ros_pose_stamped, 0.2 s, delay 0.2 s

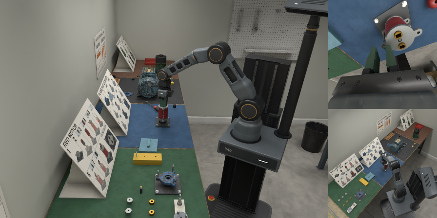R 71 -496 154, 0 -1 -100, -97 -25 0, 17. Base. Camera 1317 209 840, -78 -44 -45, -51 86 4
pose: {position: {x: 0.0710, y: -0.4964, z: 0.1544}, orientation: {x: 0.792, y: -0.611, z: 0.003, w: 0.003}}
gripper: {position: 0.0174}
base: {forward: 0.0000, left: 0.0000, turn_left: 0.000}

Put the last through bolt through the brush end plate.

pose: {position: {x: 0.1258, y: -0.4861, z: 0.1643}, orientation: {x: 0.861, y: -0.509, z: 0.003, w: 0.003}}
gripper: {position: 0.0224}
